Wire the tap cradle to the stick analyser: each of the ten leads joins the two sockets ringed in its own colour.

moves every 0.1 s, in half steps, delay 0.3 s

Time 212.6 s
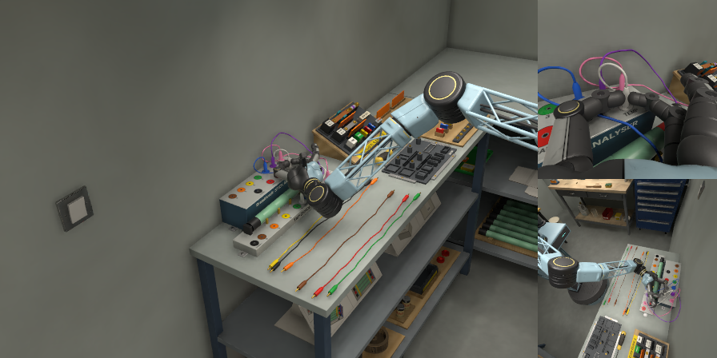C532 R500748674465504594594500535003t500485659i530595676m500511661r470594677e615676628

hold
hold
hold
hold
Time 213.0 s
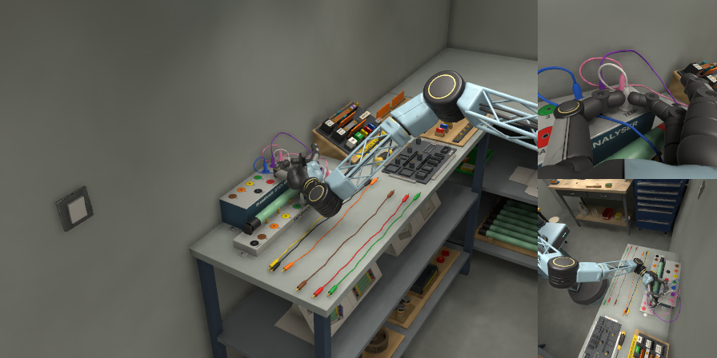C532 R500748674465504594594500535002t500485659i530595676m500511661r470594677e615675628

hold
hold
hold
hold
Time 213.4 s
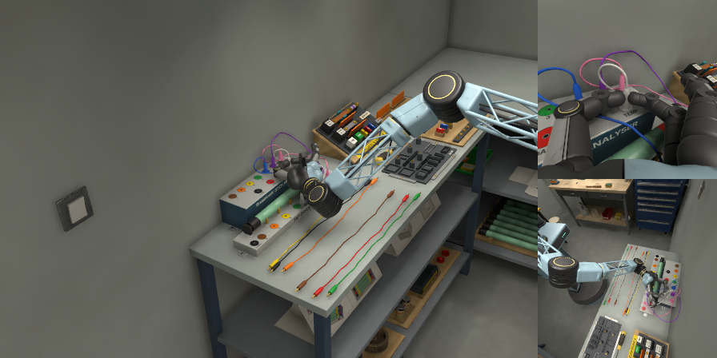C532 R500748674465503594594500535002t500485659i530595676m500511661r470594677e614675628

hold
R500502498
hold
hold
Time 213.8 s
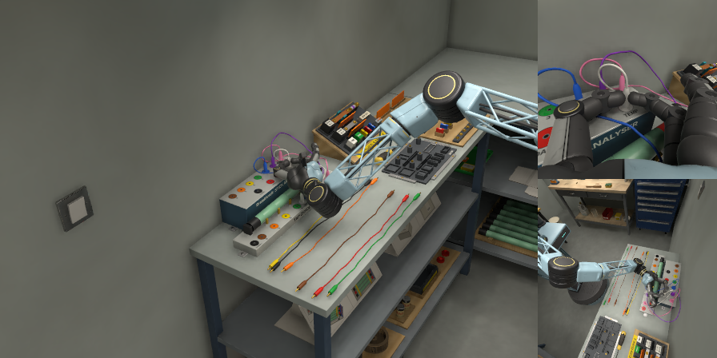C532 R500748674465503594594500535003t500485659i530595676m500511661r470594677e614675628

R500502498
hold
hold
hold
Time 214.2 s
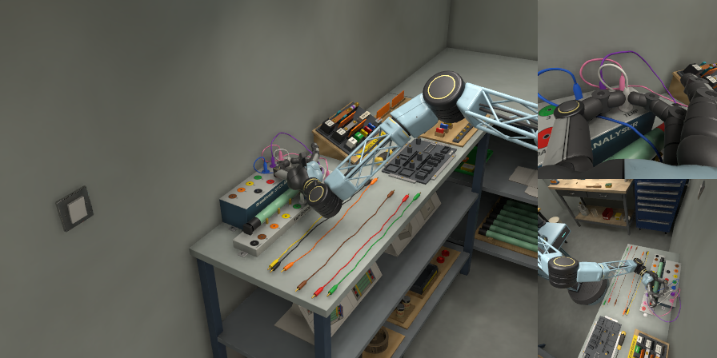C532 R500748674465503594594500535003t500485659i530595676m500511661r470594677e614675628

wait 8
Rt500520486m500470477
Rt500517489i500504498m500474481r500505497
R500504498t500506495i500517491m500489491r500516491
Rt500496499i500527484m500504497r500522487
Rt500493500m500509499r500521487
Rt500493500i500514489m500510500r500519485
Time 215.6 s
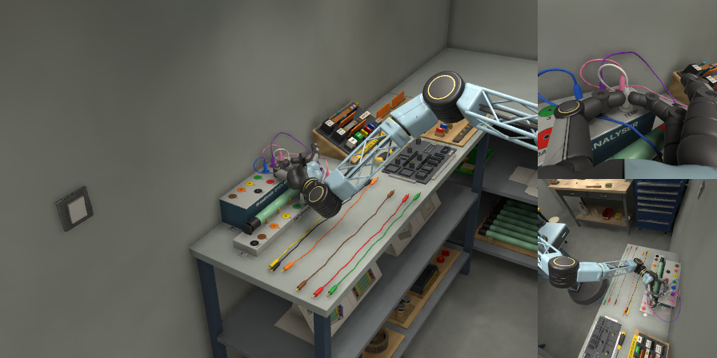C532 R500747674465503594594500535003t500485659i530595675m500511662r470595677e614675628

Rm500507501r500516485
Rt500498499m500502500r500512488
Rr500511489
R500506498t500501500m500499500
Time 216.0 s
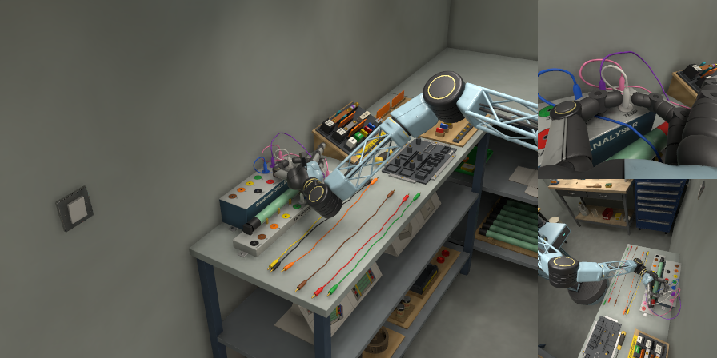C532 R500747674465502594594500535015t500480658i530622660m500518660r470620661e614675628

Rr500508492
R500506496r500505494
Rr500502497
R503506490r500499500
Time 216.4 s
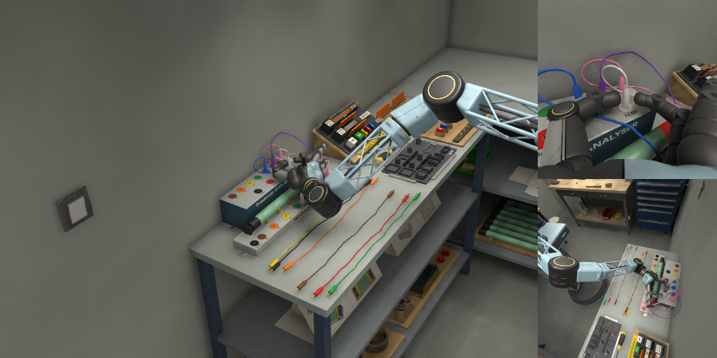C532 R500747674465502594594500535019t500478657i530622659m500520660r470628653e614675628

R506504480r500501499
R509496471r500502498
R511482463
R520470460496504496500r500501499
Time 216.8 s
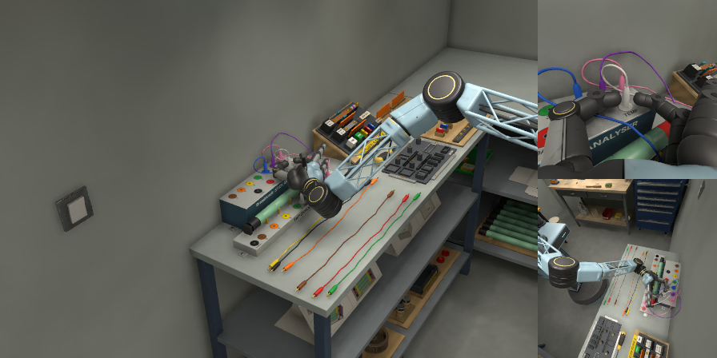C532 R500748674465503594594500535017t500479658i530623659m500519660r470627654e614676628

R532462463487504487500r500501499
R547460474476502476500r500501500e550430527
R562468478467498467500
R572480480463494461500r500497503
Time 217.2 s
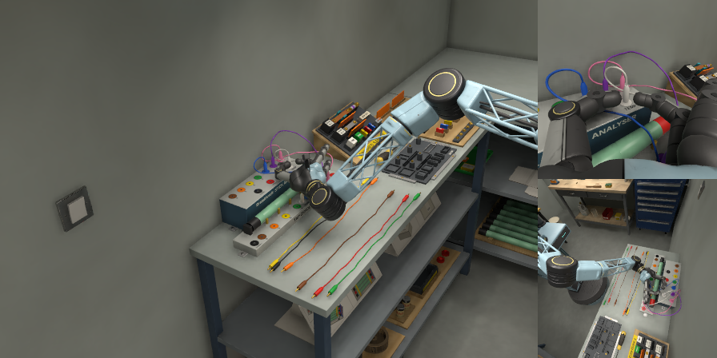C532 R502745667466503594594499535017t500479658i530623659m500519660r470627654e615672628

R574488481464492457500
R576494483466488457500
R576498485466486457500e581424515
R579502487466482457500e583432514
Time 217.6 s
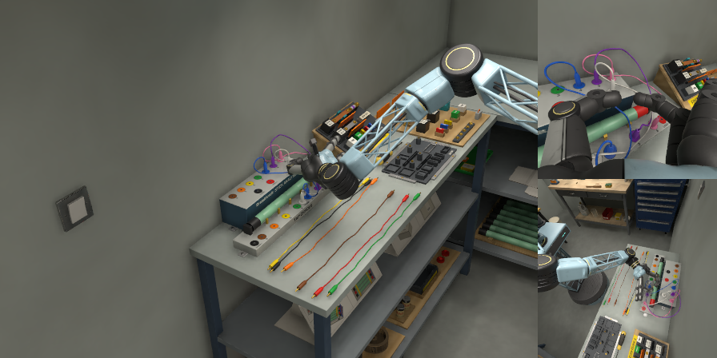C532 R514739662467528590592487538017t500479658i530623659m500519660r470627654e628656634

R577504489468480457500e579436509
R577506489470476457500e578438505
R575508489470472459500e574446501
R577510491471470461500e572452499
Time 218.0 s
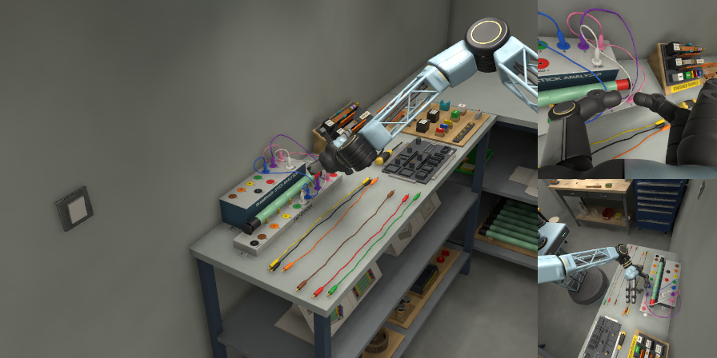C532 R529739658471556577581471551017t500479658i530623659m500519660r470625657e643641637

R577512491473466461500e572460501
R577514491475464464500
R575516493475462466500
R575518493477460468500
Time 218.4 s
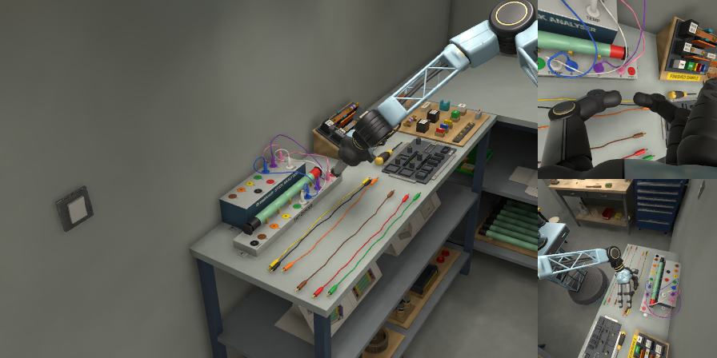C532 R545741656477577560560463571017t500479658i530623659m500519660r470625657e658630637

R575518493477458470500e564492504
R575520491478456472500e566504508
R575522493480454474500
R575524493482452478500
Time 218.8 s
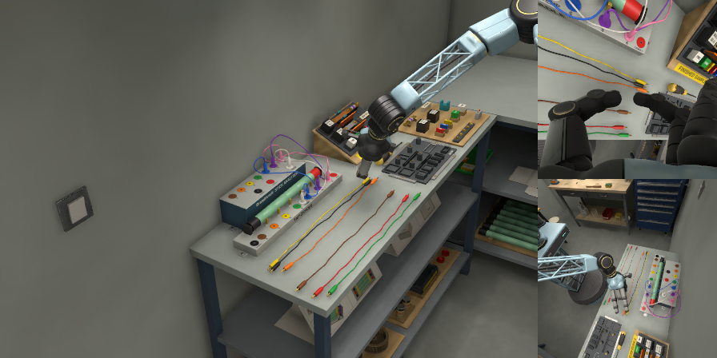C532 R560744653483589542529464589017t500479658i530623659m500519660r470625657e671623637

R573526493482452480500
R573528493484452480500e561524512
R573528495484450482500
R571532492485448487500
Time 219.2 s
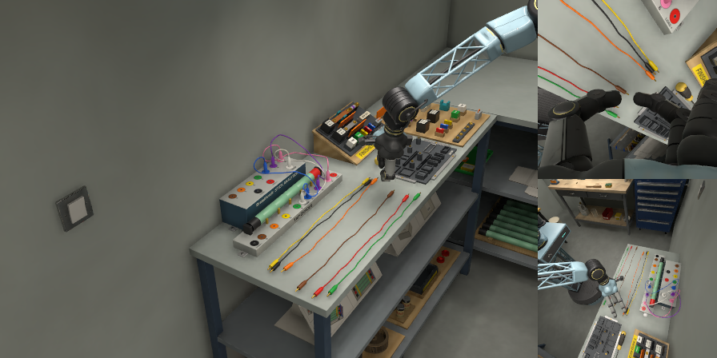C532 R575749651489596525493474596017t500479658i530623659m500519660r470625657e684624638

R569534494485448489500
R559534493489456491500
R545532496491466493500
R530528497494480495500
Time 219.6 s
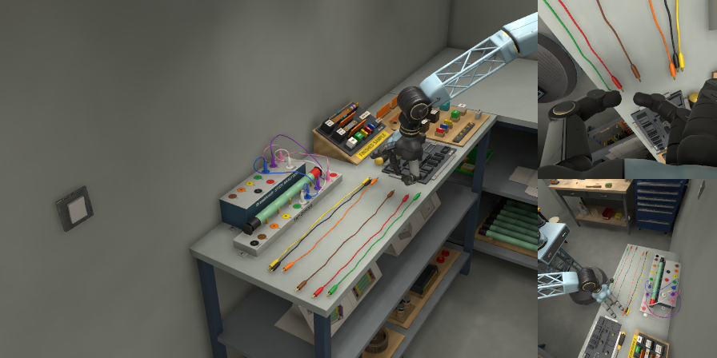C532 R590754650493599512457487589017t500479658i530623659m500519660r470625657e696629640

R518526498
R508518499500498498500
hold
hold
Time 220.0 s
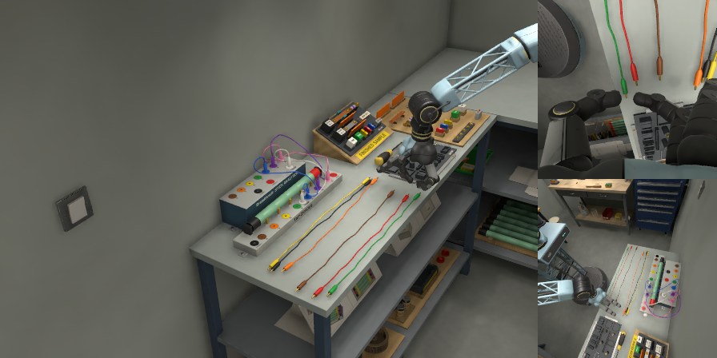C532 R600761648496600504435494576017t500479658i530623659m500519660r470625657e704635641

hold
hold
R500514502
R502528504e499524508
R502540504
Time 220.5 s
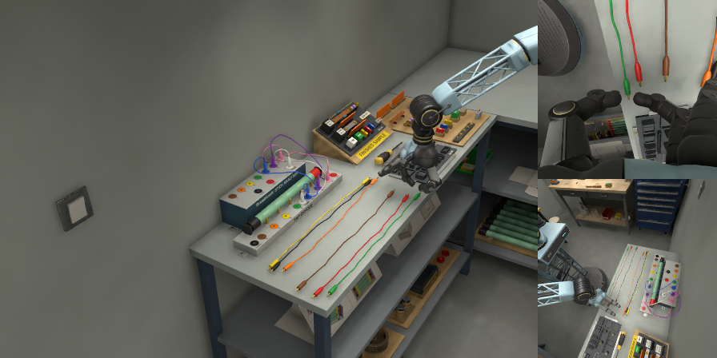C532 R601763648497600504435495575017t500479658i530623659m500519660r470625657e704636642

R500542504
R500538502
R500530500
R500518500
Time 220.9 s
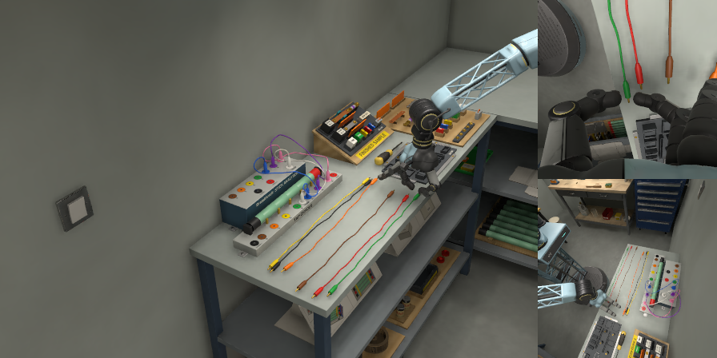C532 R602768649497600504435495576017t500479658i530623659m500519660r470625657e703639643

R500510500
R500504500500498500500
hold
hold
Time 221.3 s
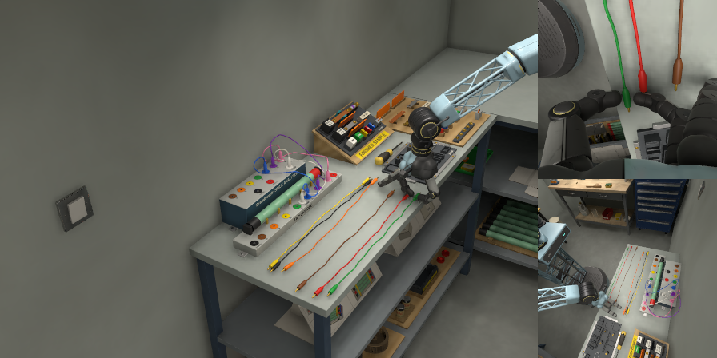C532 R601774649497600504435495575017t500479658i530623659m500519660r470625657e702643645

R500500500t500501501i500502498m500499501
R500496500t500504500m500496500
Rm500495500
Rt500504500m500495500
Rt500504500m500495500
